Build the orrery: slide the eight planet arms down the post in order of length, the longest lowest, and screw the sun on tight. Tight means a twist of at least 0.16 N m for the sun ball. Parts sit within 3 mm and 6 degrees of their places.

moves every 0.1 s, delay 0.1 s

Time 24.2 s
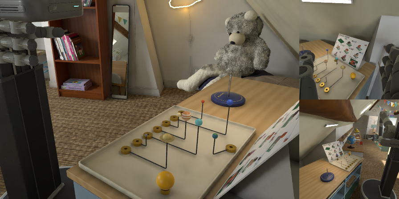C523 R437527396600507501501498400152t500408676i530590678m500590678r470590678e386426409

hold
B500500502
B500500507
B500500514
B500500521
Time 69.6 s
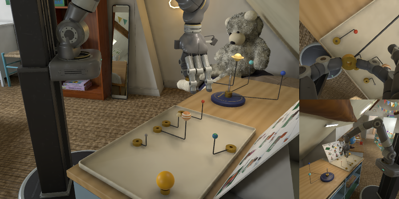C523 R539580488501600500529500404027t500474657i530594676m500524659r470595676e467463536

R538499537500495500500e518511515
R538501536501495500500e520513515
R538503535501496499500e519515512
R538504536501496499500
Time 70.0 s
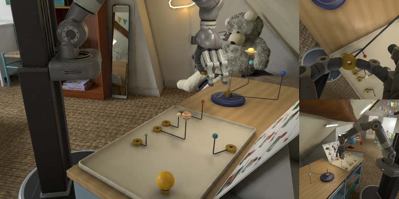C523 R556580504501600501536501407027t500474657i530594676m500524659r470595676e475469542

R537504537500495499500
R538505536500495499500
R538505535501495499500
R537506535501495499500
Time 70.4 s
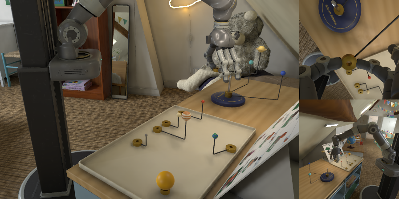C523 R573582521501600501543501410027t500474657i530594676m500524659r470595676e485479547

R536508534500496498500
R533509532500496498500
R525510524501497499500
R515511514
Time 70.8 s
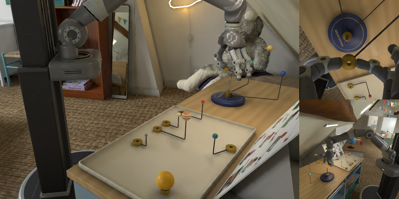C523 R586585534502600502548500412027t500474657i530594676m500524659r470595676e492488550

R507507505500499499500
hold
hold
hold
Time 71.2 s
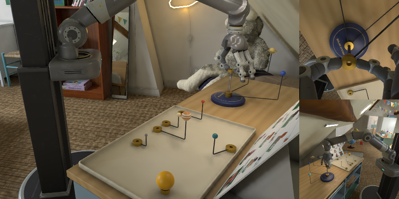C523 R591589538502600502550500413027t500474657i530594676m500524659r470595676e495493551

hold
hold
R500504500
R501509500
R501511500
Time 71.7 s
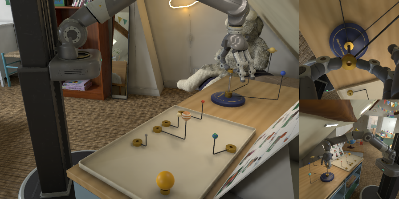C523 R591590538503600502550500413027t500474657i530594676m500524659r470595676e495493551

R500510500
R499511500
R500514499
R500522500
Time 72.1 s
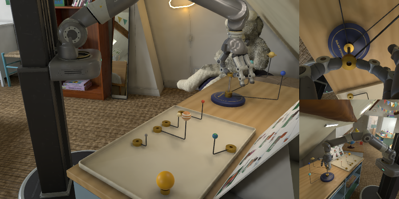C523 R591594538503600502550500413027t500474657i530594676m500524659r470595676e496494551

R500529500
R500532499
R500530499
R500523499
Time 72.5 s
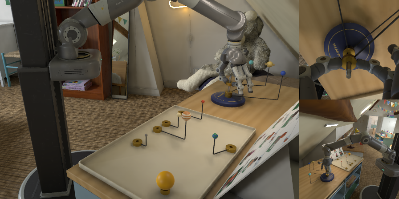C523 R591608538502600502550501413027t500474657i530594676m500523659r470595676e500501551

R500516499
hold
R500502499
hold
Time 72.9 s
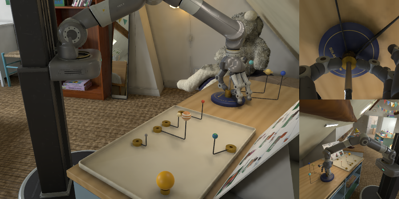C523 R591613538503600502550500413027t500474657i530594676m500523659r470595676e501503551

hold
Rt500506498m500490496
Rt500501500m500499500
R500499499t500499500m500501500
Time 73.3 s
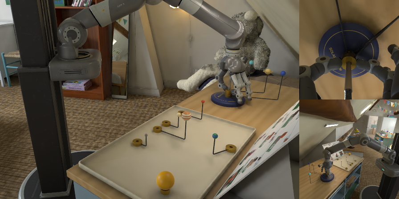C523 R591613538503600502550500413027t500473657i530594676m500524659r470595676e501503551

R500497499t500498500m500502500
R499488499t500497500m500503500
R499476500t500494501i500509496m500506500r500509496
R496463499500501499500t500495500i500519490r500517491
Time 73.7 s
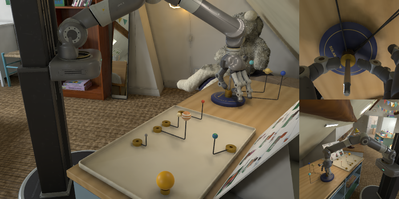C523 R591610538503600502550500413033t500470657i530594676m500527660r470595676e500501551

R491456495500501498500t500497500i500517490r500517490
R480458487499502495500i500516489r500516489
R470467479498504493500i500512491r500514490
R463481476497504492500i500511492r500511492
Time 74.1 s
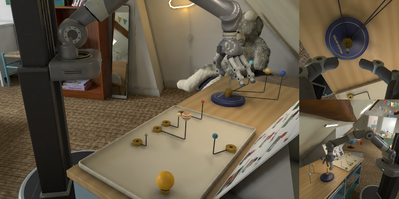C523 R583591532511599500546495411042t500466657i530617662m500531660r470618662e487482551

R461493474497504491500i500506496
R459500472497505491500i500503497r500502498
R457503471497505491500
R456505471498505491500i500501499r500501499
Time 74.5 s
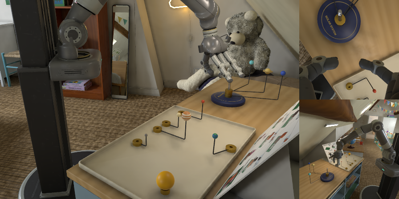C523 R567589521524597495540486409042t500466657i530623659m500531660r470624658e474469549

R457505470498505492500i500503497
R457505470498505494500i500503497
R458506471498505495500i500504496
R458505471498505496500
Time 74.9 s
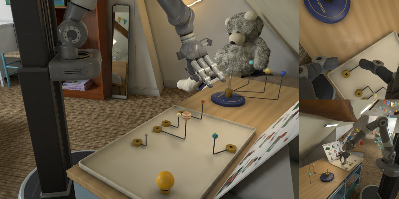C523 R548591508535593491530479407042t500466657i530620661m500531660r470624657e460459543

R458505471498505498500i500505496
R459505471498505499500
R459505471498505500500
R459505470499505501500
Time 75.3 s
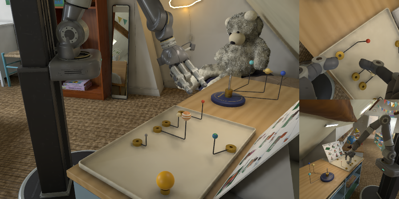C523 R530593495538591485522475406042t500466657i530624658m500531660r470624657e449454535

R459506470499505502500
R459506470499505502500
R460505471498506503500
R460505471498506503500
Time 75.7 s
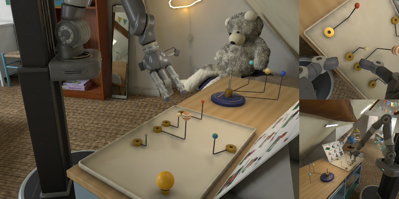C523 R512595481535592480515474405042t500466657i530625657m500531660r470624657e442452529

R463505474498505503500
R470504478499504503500
R480503485499503502500
R490503492
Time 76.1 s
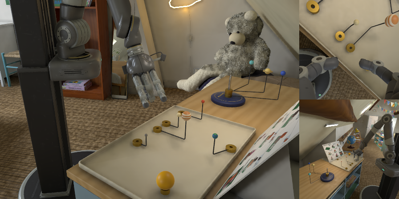C523 R497597471530593477510473404042t500466657i530625657m500531660r470624657e437451526

hold
hold
hold
R504509497503500504500
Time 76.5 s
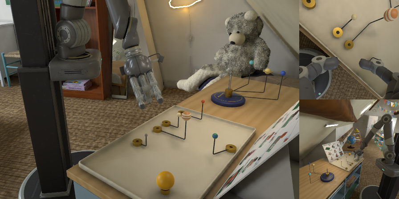C523 R495597469529593476509472404042t500466657i530625657m500531660r470624657e437451525

R509519493507500509500
R513526489509500512500
R514528488510500512500
R513529489510500512500
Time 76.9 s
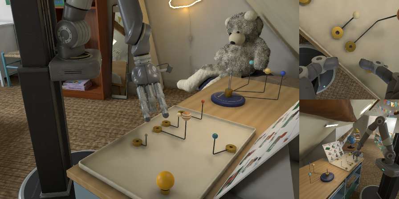C523 R499606466516598486512484402042t500466657i530625657m500531660r470624657e451456522

R512530490509500511500
R509528493506500508500
R505524496503500504500
R501518498
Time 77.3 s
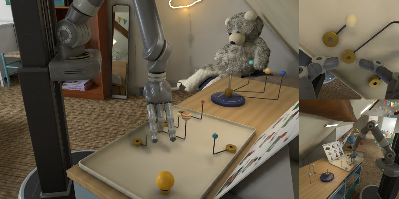C523 R504619463501600498513498401042t500466657i530625657m500531660r470624657e471469514

R500512499500500500500
R501506501
R500502501
Rt500500501m500501501
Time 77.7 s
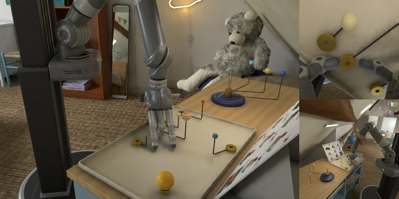C523 R504624462500600499514499401042t500466657i530625657m500531659r470624657e474473511

hold
Rt500504501m500497501
Rt500512501m500489501
hold
Rt500500499i500499500m500498499
Rt500503497i500496503m500491495r500495504
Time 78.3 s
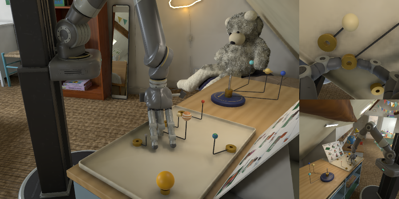C523 R504623463500600499513499401029t500473658i530625657m500525660r470624657e474473512

Rt500508495i500493506m500484491r500493506
R500500500t500510496i500492506m500482491r500493506
R500496500t500512496i500492506m500481491r500492506
R500491500500498500500i500492506m500481492r500492506
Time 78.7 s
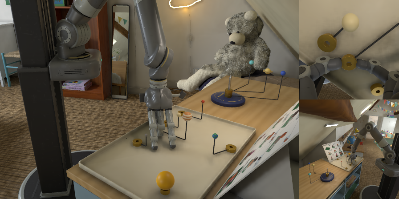C523 R504624463500600498513498401027t500473656i530619661m500524658r470620661e474473512

R500486500500494500500i500492505r500492506
R500482500500490500500i500492505r500492505
R501480501500487500500i500492505r500492505
R501479502500486500500i500492505r500492505
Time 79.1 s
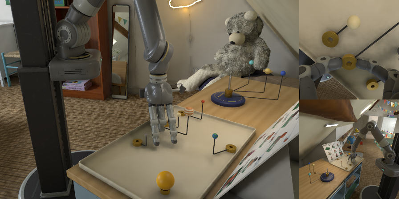C523 R504618462500600498522498402027t500474657i530609668m500524659r470610669e471470513

R502480502500487501500i500492505m500480490r500492504
R503482502500489501500i500491504r500494503
R503490501500493500500
R501497501i500496502r500496502
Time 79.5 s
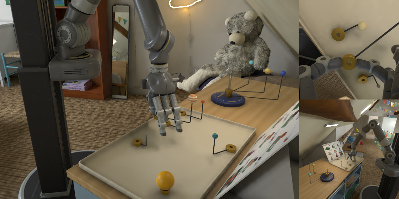C523 R505609463501600498542498409027t500474657i530597675m500524659r470599674e465465516

hold
hold
R506490505500493501500
R513480511500485501500
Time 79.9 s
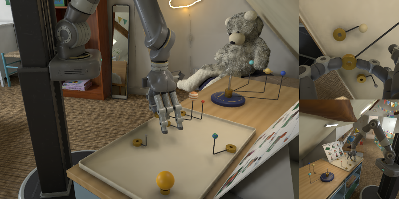C523 R505608464500600498544498410027t500474657i530595676m500524659r470596676e464464517

R519476516500482500500
R522477519501482500500
R527477523501482501500
R531478526500482501500
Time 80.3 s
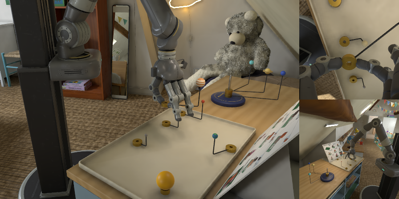C523 R513599470501600499564499423027t500474657i530595676m500524659r470596676e461461520

R533478529500482501500
R533479529501482501500
R534481529501482500500
R534483529501482500500
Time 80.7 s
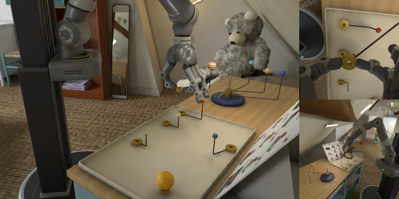C523 R527589483499600499583500445027t500474657i530595676m500524659r470596676e461461525

R534486529501482500500
R534488529501481500500
R534489529500481500500
R534491530501482500500
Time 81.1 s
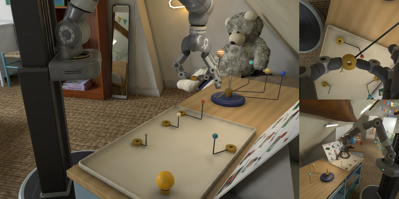C523 R542583496499600500596501471027t500474657i530595676m500524659r470596676e464462528

R534494529501482500500
R534497528501482500500
R534499529501482500500
R534501529501482499500
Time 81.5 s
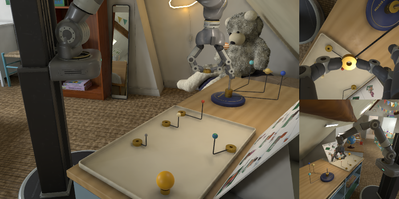C523 R557580509498600500600502499027t500474657i530595676m500524659r470596676e472467530

R534503529501482499500
R534505529500482499500
R534506529500482499500
R533507529501482500500
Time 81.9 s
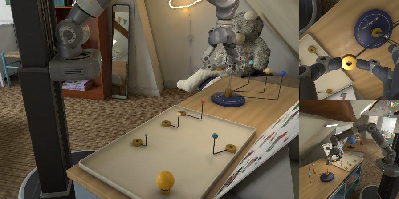C523 R572581522498600501596502527027t500474657i530595676m500524659r470596676e482476532

R533509529501482500500
R531511527501483499500
R523511520501488499500
R514511512501493499500
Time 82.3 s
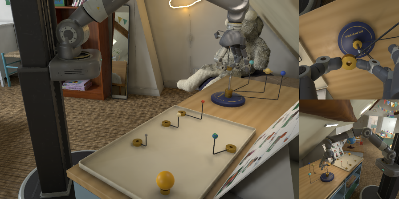C523 R587585535497600501585502553027t500474657i530595676m500524659r470596676e494489535

R506507505500496499500
R501502501500499499500
hold
hold
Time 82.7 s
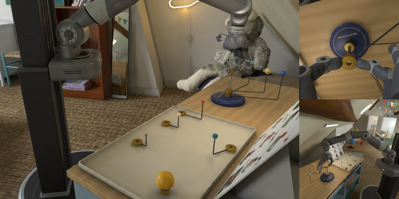C523 R591589538498600501581501559027t500474657i530595676m500524659r470596676e497494537

R501499500
hold
R500502500
R501507500
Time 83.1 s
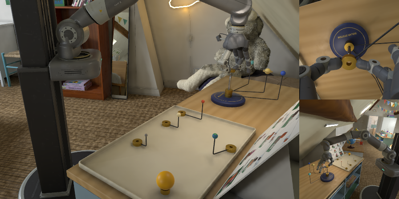C523 R591588538498600502581500558027t500474657i530595676m500524659r470596676e497494536

R501509500
R501509500
R500509500
R500510500
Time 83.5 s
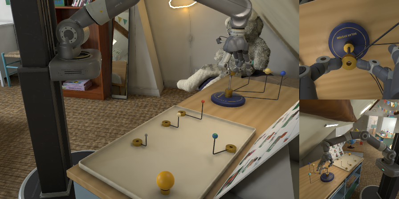C523 R591592538498600502581501558027t500474657i530595676m500524659r470596676e498495536

R500514500
R500521500
R500528500
R501531500
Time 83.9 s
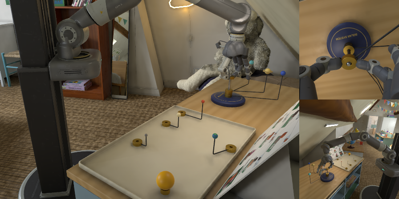C523 R591600538498600502581501558026t500474657i530595676m500523659r470596676e500499536

R500525500
R500518500
R501510500
hold
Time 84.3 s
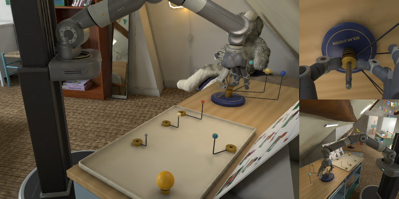C523 R591610538498600502581501558026t500474657i530595676m500523659r470596676e501502536

hold
R501501500
hold
Rt500506498m500490496
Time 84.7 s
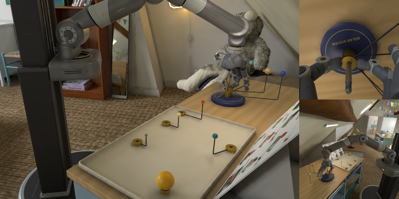C523 R591611538498600502581500558026t500474657i530595676m500523659r470596676e501502536

R501500500t500501500m500499500
R500499500t500499500m500501500
Rt500498500m500502500
R500493500t500497500m500503500
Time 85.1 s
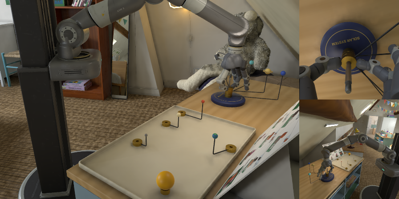C523 R591610538498600502581500558029t500472658i530595676m500525659r470596676e501502536

R500481500t500494501i500508496m500506500r500508496
R499467499500499500500t500495500i500517491r500517490
R496455498500498499500i500517490r500520487
R490452495499496496500t500499500i500516489r500516489
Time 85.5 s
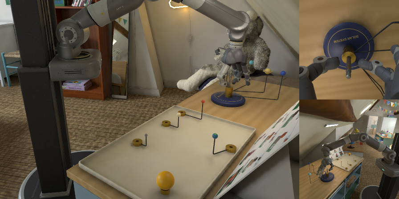C523 R591600538499600502581500559040t500467658i530607670m500530660r470607670e498495536

R482455492498492493500i500514490r500512491
R476466489498489490500i500510492r500508494
R473480487497487489500i500506495r500505496
R472489487496487489500r500503498
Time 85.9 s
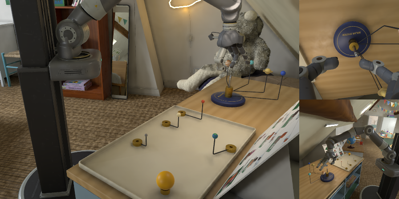C523 R584584535510600500573493568042t500466658i530621660m500531660r470622659e485479534

R472494487495487489500
R472496487495487490500i500501499
R471497486494487490500r500501499
R470499485493486491500
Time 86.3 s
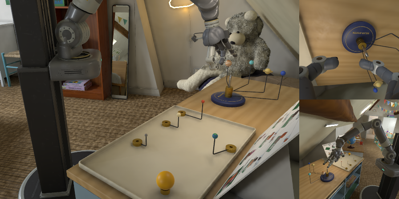C523 R572580529527596497556487582042t500466658i530624658m500531660r470623658e468464531

R469501485493486492500
R469503484492486494500
R467505483491485495500
R467508483491485497500
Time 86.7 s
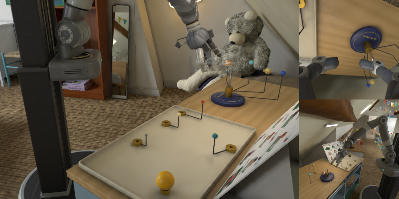C523 R559580522541591494535491593042t500466658i530624657m500531660r470623658e453456530

R466510482491485499500
R467512483491485501500
R467514483490485502500
R467516483490485504500
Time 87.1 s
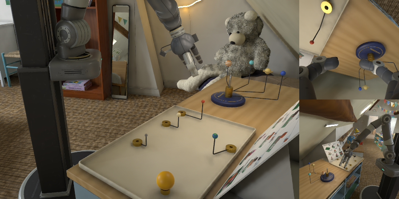C523 R544584514545589492511504599042t500466658i530624657m500531660r470623658e444453528

R467517482491486505500
R468518483492486506500
R469519484492486506500
R473517486493488506500
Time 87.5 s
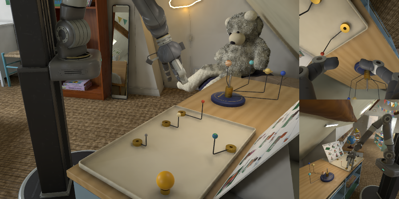C523 R529592506542590489487518598042t500466658i530624657m500531660r470623658e440452526

R479512489495491505500
R487507493497494503500
hold
R499500500
